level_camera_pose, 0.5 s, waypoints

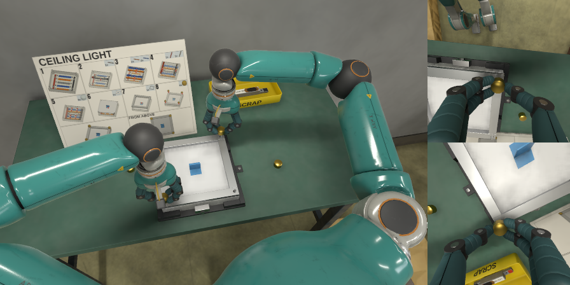R 32 645 519, 1 100 1, -97 0 25, 15, tips 0 -16 145, 12 16 147, -12 15 146. L -120 645 299, 1 100 1, -97 1 -24, 15, tips 0 17 145, 12 -16 147, -12 -14 146. Base. Camera 738, 1 81 59, 100 -1 0
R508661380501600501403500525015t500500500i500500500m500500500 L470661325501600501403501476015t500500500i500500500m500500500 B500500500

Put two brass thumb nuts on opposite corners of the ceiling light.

R508666380501600501403500524000t500516493i500486495m500489496 L470666325501600501403501477001t500484493i500512495m500511495
